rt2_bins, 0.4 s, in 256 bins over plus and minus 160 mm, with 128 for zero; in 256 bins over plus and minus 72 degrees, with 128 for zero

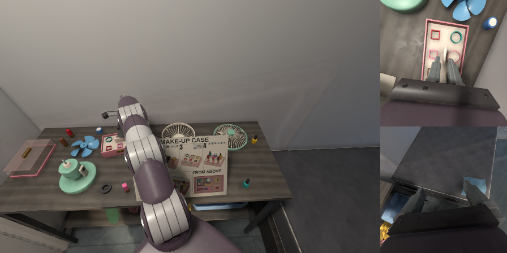R 210 -423 263, 71 -27 -64, -35 -94 1, 94. L 207 754 107, -33 23 -91, 57 82 0, 19. Base. Head 42 46. Camera 0 57 805, 52 46 -72, 66 -75 0

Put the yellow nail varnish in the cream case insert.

0 128 128 128 128 128 128 0 174 79 144 130 131 106 165 128 128 128 128 128
